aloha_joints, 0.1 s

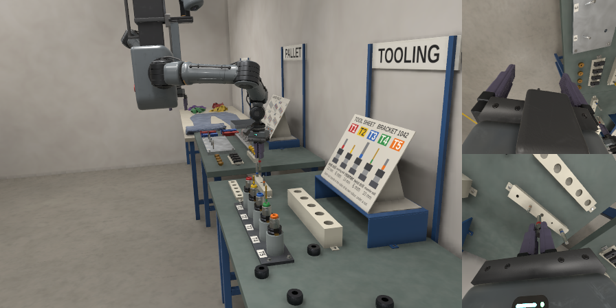R joints 89 26 -111 99 -69 -5 114, 454 -122 994, 1 0 -100, -75 66 -1, 11. L joints 45 143 -74 131 -56 16 154, 100 581 1164, 0 0 -100, 91 -41 0, 94. Torso joints 564. Base. Camera 59 -1796 1446, 15 96 -25, 98 -16 -5
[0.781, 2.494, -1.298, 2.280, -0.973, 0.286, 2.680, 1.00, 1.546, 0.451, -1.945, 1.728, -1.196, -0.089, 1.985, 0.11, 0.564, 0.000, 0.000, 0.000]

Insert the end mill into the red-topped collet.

[0.781, 2.498, -1.292, 2.282, -0.976, 0.290, 2.681, 1.00, 1.606, 0.580, -1.950, 1.867, -1.222, -0.079, 1.987, 0.00, 0.562, 0.000, 0.000, 0.000]
